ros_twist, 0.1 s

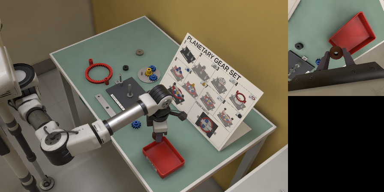R 653 -345 946, 0 1 -100, -36 -93 -1, 41. Base. Camera 311 -909 1932, 29 59 -76, 90 -44 0

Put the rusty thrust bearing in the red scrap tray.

twist: {linear: {x: -0.009, y: -0.087, z: -0.081}, angular: {x: 0.00, y: 0.00, z: 0.00}}
gripper: {position: 0.031}
cmd_vel: {linear: {x: 0.000, y: 0.000}, angular: {z: 0.00}}
